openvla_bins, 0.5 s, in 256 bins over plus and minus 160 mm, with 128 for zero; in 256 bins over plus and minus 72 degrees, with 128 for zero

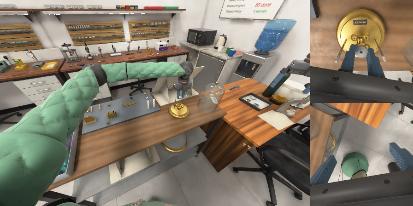R 655 -75 503, 1 75 67, 89 31 -35, 110. L 185 -47 751, 1 75 66, 99 -12 12, 23. Base. Head 4 41. Camera 603, -1 -75 -66

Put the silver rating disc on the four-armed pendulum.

128 128 128 128 128 128 255 130 136 125 128 128 128 36 128 128 128 128 128
